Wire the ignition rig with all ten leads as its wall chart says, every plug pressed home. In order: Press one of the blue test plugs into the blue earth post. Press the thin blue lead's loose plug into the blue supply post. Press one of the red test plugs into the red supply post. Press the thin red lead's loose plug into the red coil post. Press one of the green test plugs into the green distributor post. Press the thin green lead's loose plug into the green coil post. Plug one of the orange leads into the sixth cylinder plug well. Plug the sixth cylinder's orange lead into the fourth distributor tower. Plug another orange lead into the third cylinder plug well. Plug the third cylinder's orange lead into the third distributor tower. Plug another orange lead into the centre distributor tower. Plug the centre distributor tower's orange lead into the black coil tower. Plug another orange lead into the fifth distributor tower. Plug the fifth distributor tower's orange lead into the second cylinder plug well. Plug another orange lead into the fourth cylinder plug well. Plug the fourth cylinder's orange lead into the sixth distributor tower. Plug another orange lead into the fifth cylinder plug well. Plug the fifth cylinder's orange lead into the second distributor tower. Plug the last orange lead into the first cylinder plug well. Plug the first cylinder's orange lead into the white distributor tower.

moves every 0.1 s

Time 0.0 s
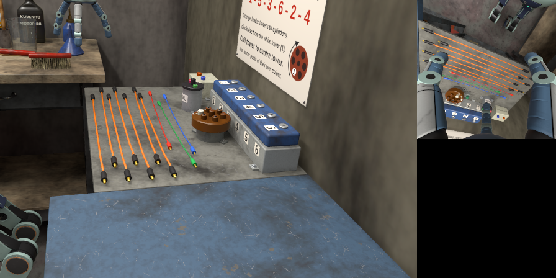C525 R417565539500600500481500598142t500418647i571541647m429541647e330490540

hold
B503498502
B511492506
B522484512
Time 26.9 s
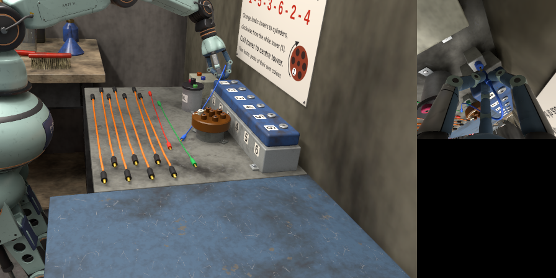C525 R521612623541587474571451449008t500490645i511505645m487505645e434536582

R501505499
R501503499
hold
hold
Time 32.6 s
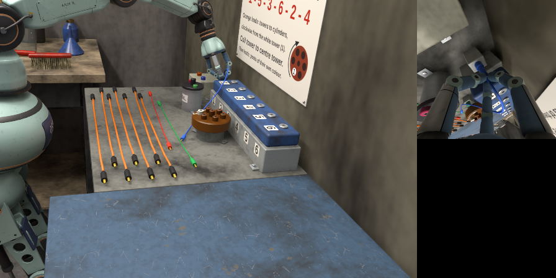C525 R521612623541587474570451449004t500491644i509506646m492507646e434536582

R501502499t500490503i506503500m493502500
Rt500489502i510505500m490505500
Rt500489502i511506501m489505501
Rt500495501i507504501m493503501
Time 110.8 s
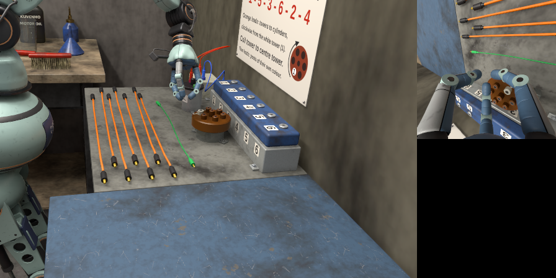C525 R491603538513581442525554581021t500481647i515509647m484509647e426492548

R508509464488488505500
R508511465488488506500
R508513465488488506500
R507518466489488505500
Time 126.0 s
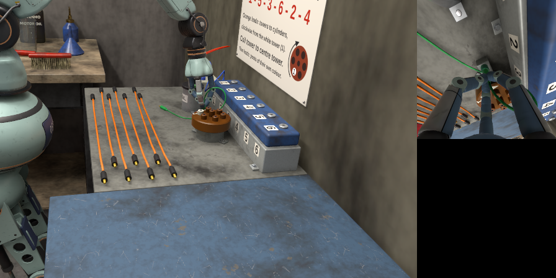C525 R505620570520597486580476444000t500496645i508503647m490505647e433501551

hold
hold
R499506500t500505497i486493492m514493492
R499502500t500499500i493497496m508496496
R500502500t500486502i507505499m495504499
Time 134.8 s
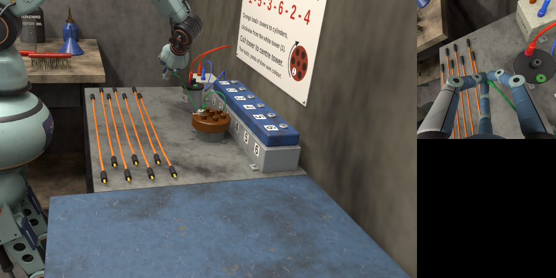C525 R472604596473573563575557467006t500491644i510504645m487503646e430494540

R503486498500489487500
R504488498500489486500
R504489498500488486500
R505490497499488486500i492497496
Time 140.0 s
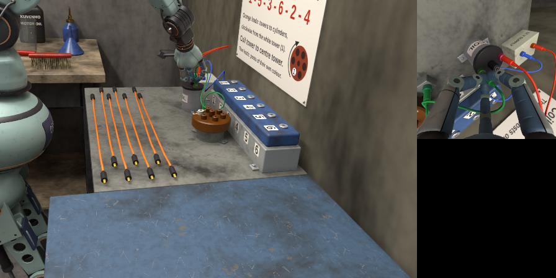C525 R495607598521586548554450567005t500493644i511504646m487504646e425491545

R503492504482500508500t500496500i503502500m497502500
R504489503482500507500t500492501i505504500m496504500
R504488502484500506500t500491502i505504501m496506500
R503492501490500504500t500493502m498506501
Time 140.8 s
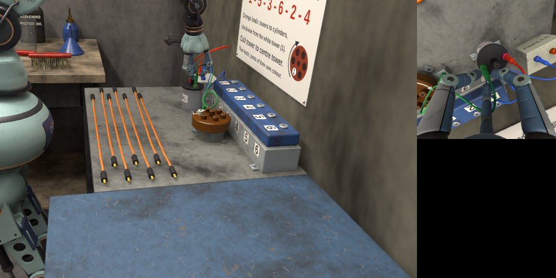C525 R497603599509597521559477578022t500482646i516509647m483511647e426494551

Ri495498500m504497500
Rt500504500i496498500m504497500
Rt500504500i496498500m504497500
Rt500504500i496497500m504497500
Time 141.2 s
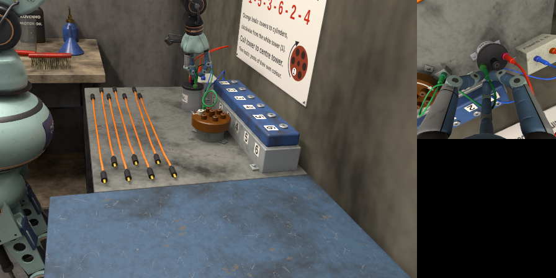C525 R497603599509597521559477578010t500488646i511507647m488508647e426494551

Rt500504500i495497500m504497500
Rt500504500i497498500m505497500
Rt500504500i500500499m501500499
Rt500504500
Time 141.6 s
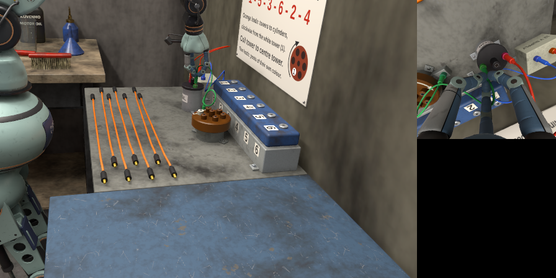C525 R497603599509597522559477578004t500493647i510505648m490505648e426494551

Rt500505500m500501499
Rt500502499i494497498m506497498
Rt500505496i489493495m511493495
Rt500509494i484490491m516490491
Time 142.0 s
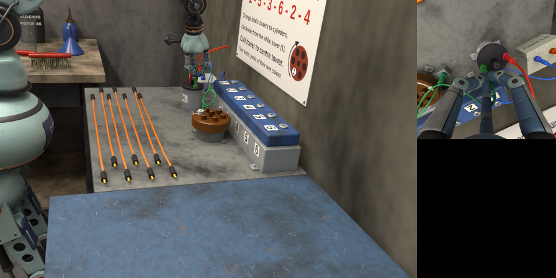C525 R497603599509597521559477578002t500495646i509505647m490505647e426494551

Rt500510494i484491491m516491491
hold
hold
R499503499t500509495
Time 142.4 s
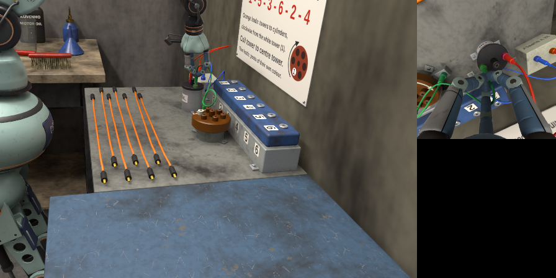C525 R497603599509597522559477578000t500496646i508503647m491504647e426494551

R498506498
R498509498
R499512498
R499514499
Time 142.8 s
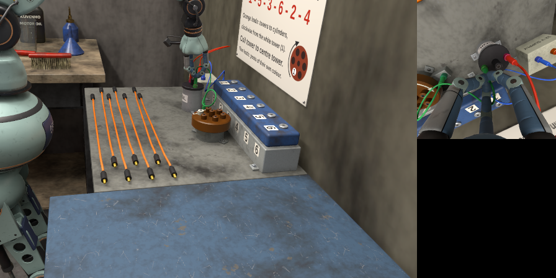C525 R496604598510597522558476578000t500497645i509503647m491505647e426494551

R499515500
R499515500
hold
hold
R500506500t500505497i486494492m513492492
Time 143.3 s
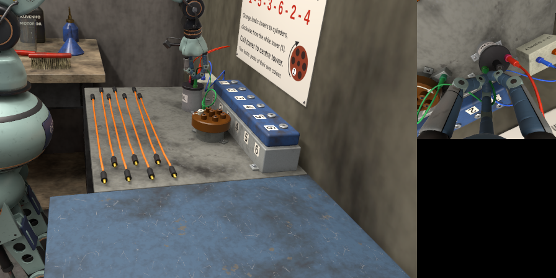C525 R496605598510597522558476578000t500498645i509504647m491505647e426494551

R500502500t500499499i492497495m507496495
Rt500485501i506505499m494503499
Rt500482502i510507500m490506500
Rt500483502i511508501m489507501
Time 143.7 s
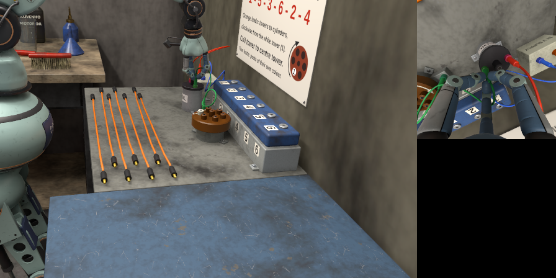C525 R496605598509597522559477578013t500486646i512507646m488507645e426494551

R500500500t500492501i507505501m492505501
Rt500498500i502502500m497502500
hold
hold
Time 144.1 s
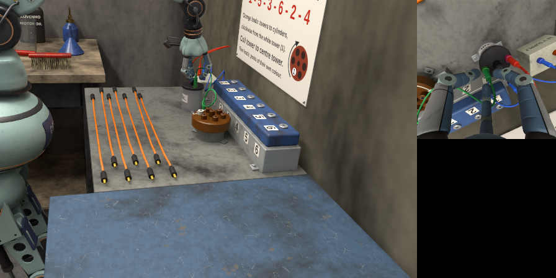C525 R496605598509597521559477578028t500478647i519511647m481511646e426494551

R498497495499500500500t500502499i497498499m502499499
R495492488498499500500t500506498i493495497m507496498
R491485480497498500500t500502499i498499499m501499499
R490478474495496501500t500504499i495497498m505497498
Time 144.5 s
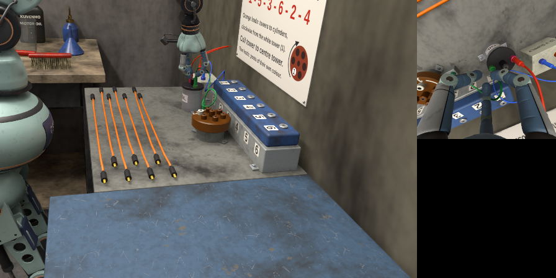C525 R493600592509598518557480580020t500482645i515509645m484509645e423491549

R490469470492494501500t500497502i503502502m498501502
R490463470489493501500
R493460472487492502500t500497501m497502502
R497463474486491502500
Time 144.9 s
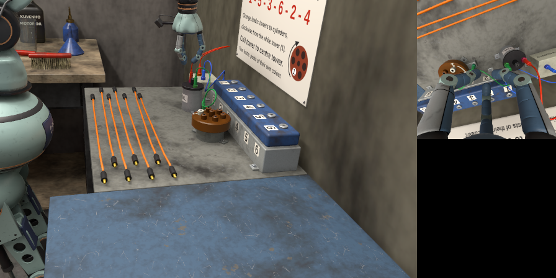C525 R490586580506600506549492587024t500480647i517510646m483510647e416483544

R499475471485490502500
R500489466484489502500
R500502462484489502500
R499511459485490501500
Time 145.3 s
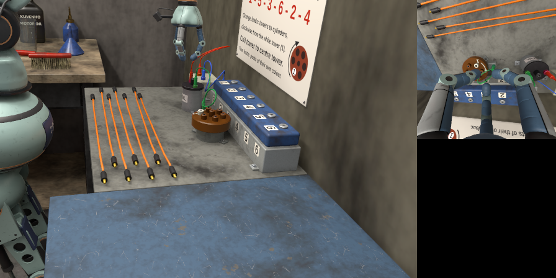C525 R489581563504598482533516593025t500479646i517510647m482510647e414482542

R499517457485490501500
R499521457485490502500
R499523458485490502500
R499524457486490501500
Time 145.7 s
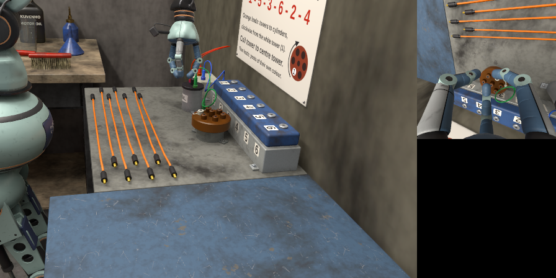C525 R488590543506592462518537591025t500479646i517510647m482510647e416483541

R499524456486491501500
R499523456486491501500
R499523456486490501500
R498522456486490501500
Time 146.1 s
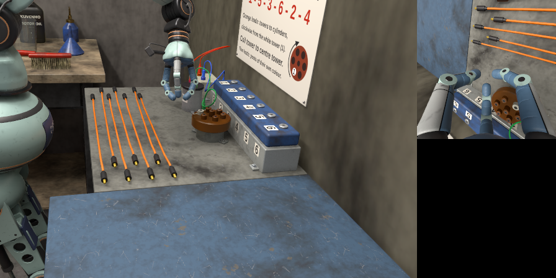C525 R488600523510583445504555584025t500479646i517510647m482510647e421485539

R498522456486491501500
R499523456486491501500
R499525457486490501500
R499528458486490501500
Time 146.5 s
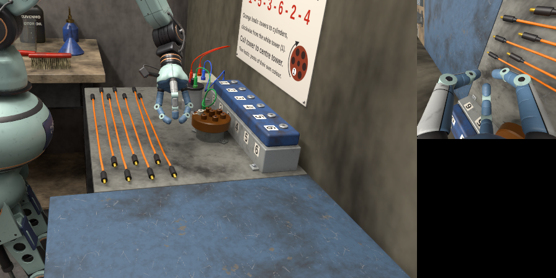C525 R487610504517571432491570571025t500479646i517510647m482510647e428491536

R500534462487491501500
R501540467488492500500
R501538477491494500500
R501533487494496500500
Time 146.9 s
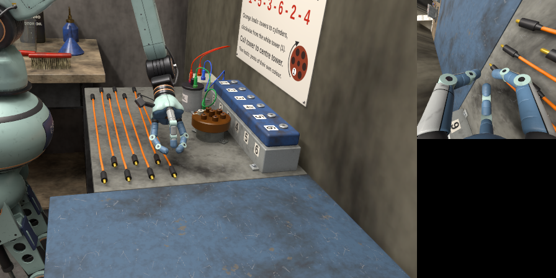C525 R487625491524560424483580558025t500479646i517510647m482510647e440504534

R501523493496497500500
R500514497
R500507499499499500500
hold
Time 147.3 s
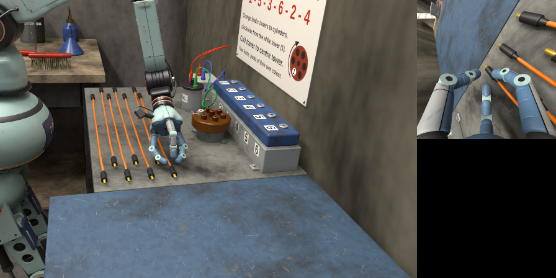C525 R487631489526558422482582555025t500479646i517510647m482510647e444511534

hold
hold
hold
R500502496
R500505493
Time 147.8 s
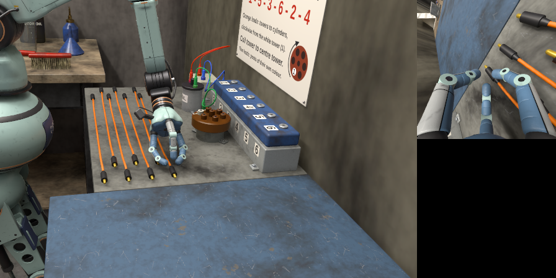C525 R487631489526558423481582555025t500479646i517510647m482510647e445511534

R500509493
R500512495
R500512497500500499500
R500509499
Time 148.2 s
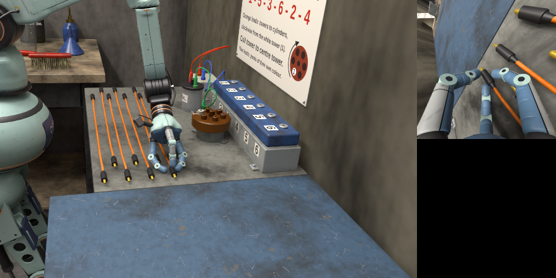C525 R487636487526557422482582555024t500479646i517508646m482508646e447515532

R500505500
hold
Rt500505500i496501501
hold
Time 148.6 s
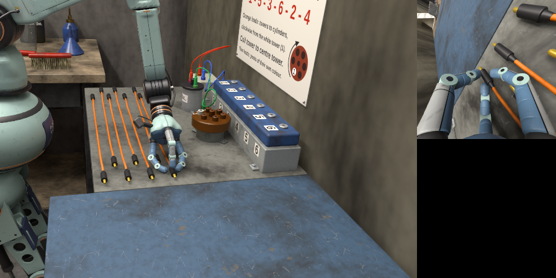C525 R487636487526557422482582555020t500482646i516506646m482507646e447516533

Rt500505500i495501501
Rt500501500i498502500m502503501
Rt500503498i494500497m507500498
Rt500507496i489496494m512497495
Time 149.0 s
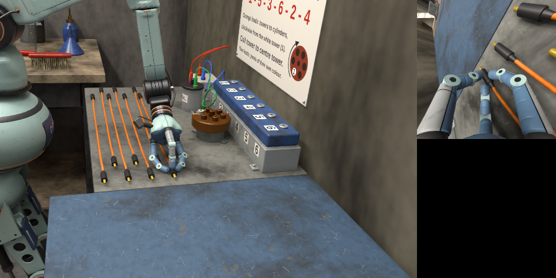C525 R487636487526558423482582555014t500486645i513505645m484506645e448516533

Rt500510494i485494491m515495492
Rt500508496
Rt500506497m514496493
hold
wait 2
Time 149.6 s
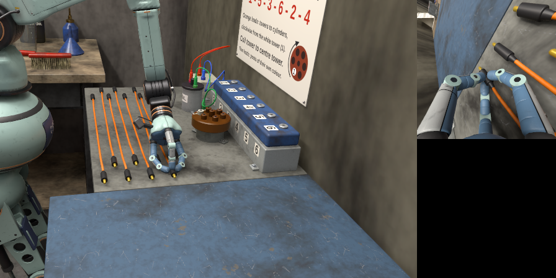C525 R487637487526558423482582555010t500490643i512504644m485505644e448516532

R500496500
R500491500i486496493
R500484500
R500480500t500504498
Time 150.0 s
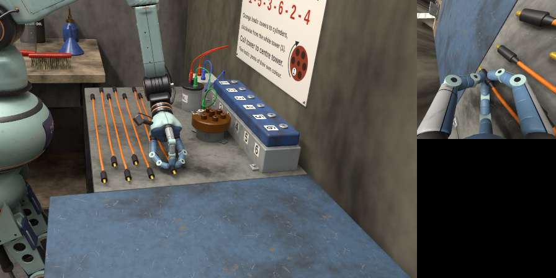C525 R487634487526558423482582555009t500490643i512504644m485505644e446513532

R499486500
hold
hold
R501500500
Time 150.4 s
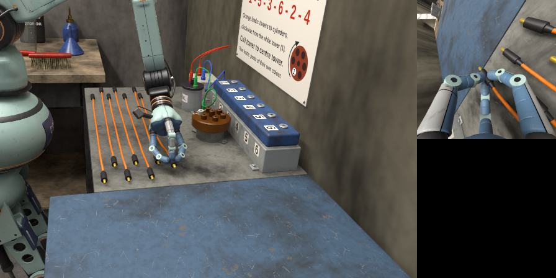C525 R487629487526558423482582555010t500490643i512504645m486505644e444510532

R501499500i485497493
R500493500501501500500
R500485500503502499500i485497492
R501476500506503499500m514496493
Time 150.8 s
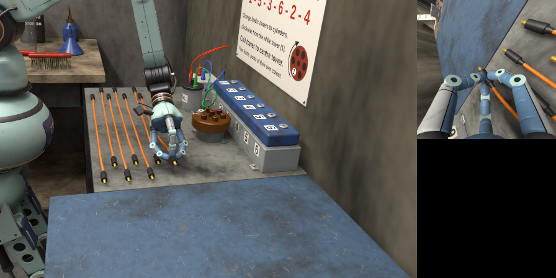C525 R487626487525559423483581557010t500490643i512504645m485505644e442506532

R502467500508504498500
R505459500511506497500
R507456500514508497500
R511458501515509497500
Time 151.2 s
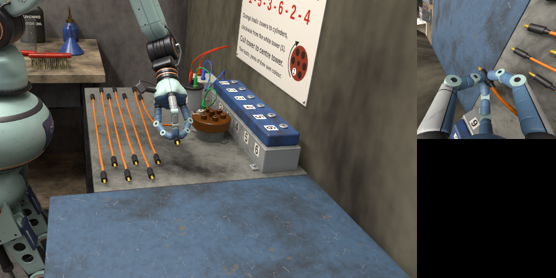C525 R489610487522570432492571570010t500490643i512504645m485505644e429491527

R514464502515509497500
R517469503516509496500
R518474503516508496500
R520478504516508496500
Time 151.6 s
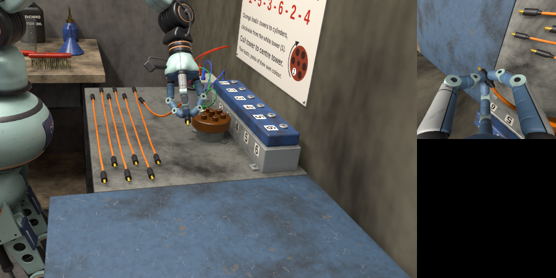C525 R496596489518583447506553585010t500490643i512504645m485505644e421484523

R522481505516509496500
R523485505516509496500
R524488505516508496500i485498492
R525491505516508496500
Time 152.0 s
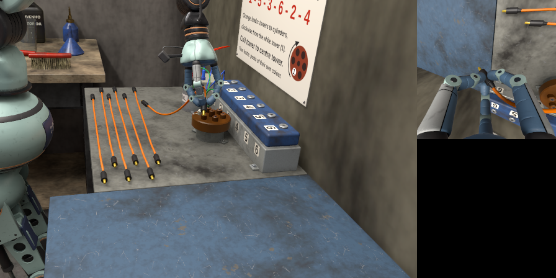C525 R507589491518592466521530593010t500490643i512504645m486505644e421484519

R527494506516509496500
R528496506516509496500
R528498506516508496500i484497492
R529499505516508496500m515496493
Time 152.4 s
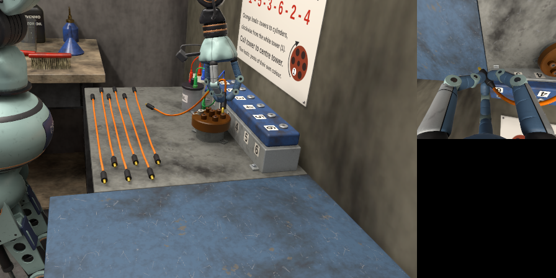C525 R517587494520597483533509594010t500490643i512504645m486505644e427489515

R529500506516509496500
R529501506516509496500i484498492
R529501506516509496500
R529501505516508495500
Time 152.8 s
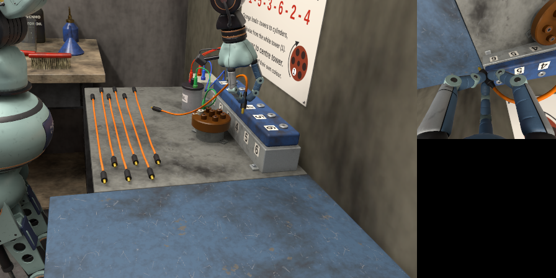C525 R532587497525597506547482586009t500490643i512504645m486506644e435498510

R530502506517508495500t500503499
R530503507517509496500
R530505508516509496500
R532509513515509495500
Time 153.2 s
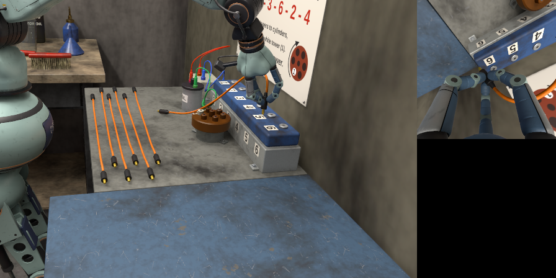C525 R545588501533591525556460572010t500490644i512504645m486506644e442509505

R533514518515508495500t500503498
R529515519512506496500
R523514517509505498500
R515510513506503498500
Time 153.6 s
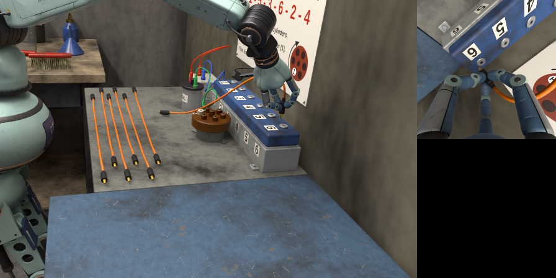C525 R558594508541584537560445558010t500490643i512504645m486506644e449522504

R509506509503502498500
R504502504502501499500m515495493
hold
Rt500503499i483499492
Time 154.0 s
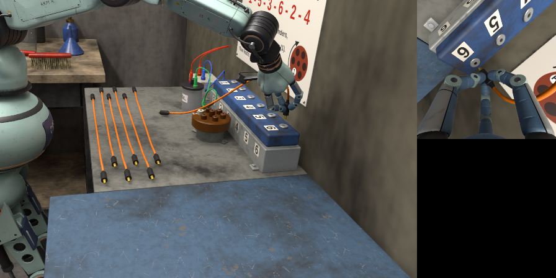C525 R561596511543582539560442555009t500490643i512504645m486506644e450525504

hold
Ri483499491
Rm515495492
hold
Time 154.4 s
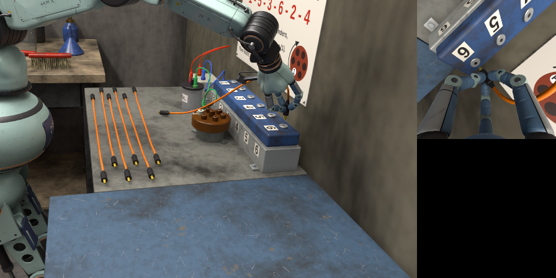C525 R561596511543582539560442555009t500490644i512504645m486506645e450525504

hold
R501503499501500502500
R501506499501500503500
R500509498
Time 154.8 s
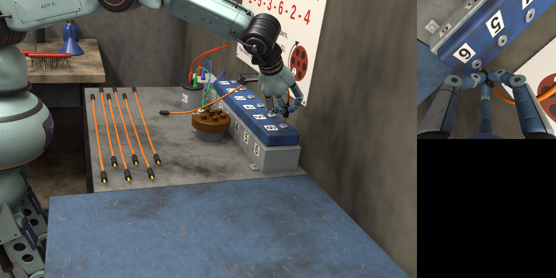C525 R561597510541582539562443555009t500490644i512504645m486506644e451528504

R499509499
R499508500
R501506500
R502505500
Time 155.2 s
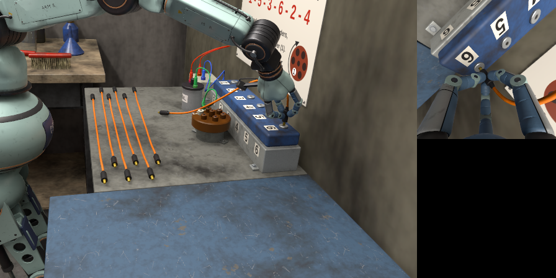C525 R561601510541582540562443555009t500490644i512504645m486506644e452529503

R501505500
R500503500500500501500
Rt500502499
Ri483499491
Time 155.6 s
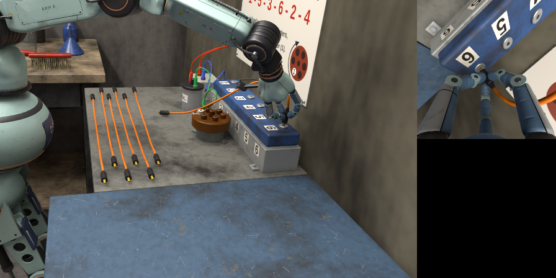C525 R561601510540583540562444555009t500490644i511505644m486506644e452531503

hold
R500502501t500504498i480497489m518493490
R499505500t500509495i475493484m524490485
R499507500t500510494i474493483m525490484
R499509500t500509495
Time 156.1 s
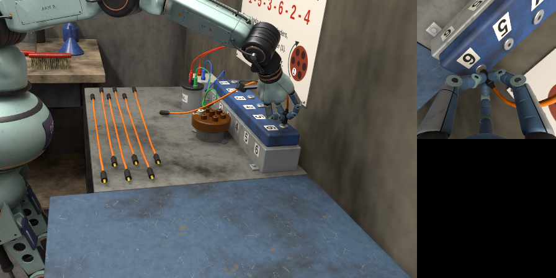C525 R561602510540583540562444555008t500492643i511505644m486506644e452531503

R499510500
R500512500t500507496m525489484
R500514501
R500512501i475493484
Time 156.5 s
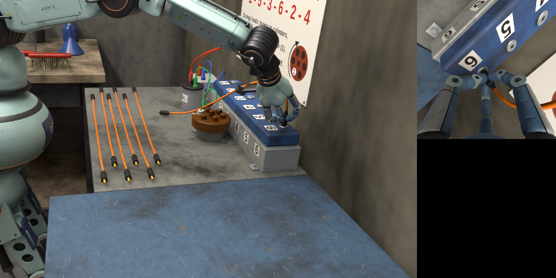C525 R560604510541582540562443555007t500493642i511506644m486506644e452531503

Rt500506497
Rt500509494i478488485m522489486
hold
Rt500507495i483491489m517491490
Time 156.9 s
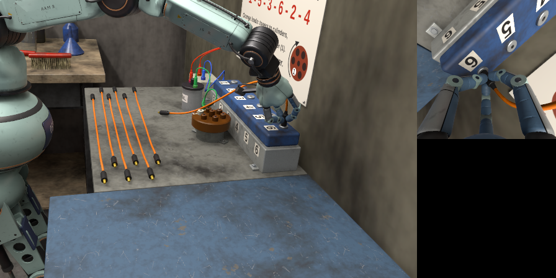C525 R560604510541582540561443555007t500494642i511505644m486507644e452531503

R500506501t500502499i494497497m506497497
R500502500500500501500t500498500i501501500m499500500
Rt500496501i502502500m497501500
R501502501t500493501i504503500m496502500
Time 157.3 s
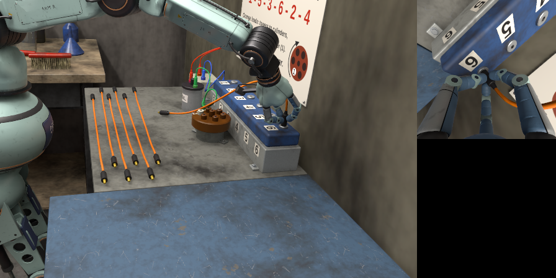C525 R560604510541582540562443554011t500492642i514507645m485508644e452531503

Rt500489503i506504501m493504502
Rt500489503i507505502m494504502
R500500500t500492503i504504502m498502502
Rt500495502i502502501
